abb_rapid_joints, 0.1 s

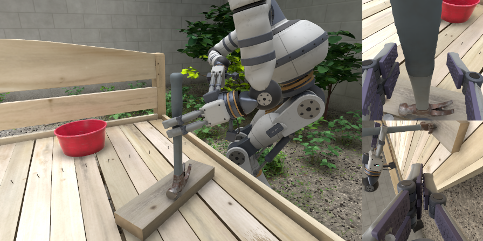R joints 87 27 73 133 10 29 -46, 192 139 254, -5 91 -40, -4 -40 -91, 0. L joints 18 112 88 116 -93 81 -6, 219 500 253, 91 -4 -40, -5 -100 -1, 63. Torso joints 306. Camera 14 1058 470, 31 -89 -33, -95 -32 -1
T_ROB_R: MoveAbsJ [86.9,27.2,73.0,133.5,10.0,29.0,-46.2], vmax, fine, tool0;
T_ROB_R: g_MoveTo 0.0;
T_ROB_L: MoveAbsJ [17.8,111.8,87.8,116.0,-92.6,80.7,-5.6], vmax, fine, tool0;
T_ROB_L: g_MoveTo 62.5;
Set_torso [306.2];

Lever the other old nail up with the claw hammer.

T_ROB_R: MoveAbsJ [86.8,27.2,73.0,133.4,9.9,28.9,-46.2], vmax, fine, tool0;
T_ROB_R: g_MoveTo 5.0;
T_ROB_L: MoveAbsJ [16.1,105.7,91.1,111.6,-90.5,76.3,-7.6], vmax, fine, tool0;
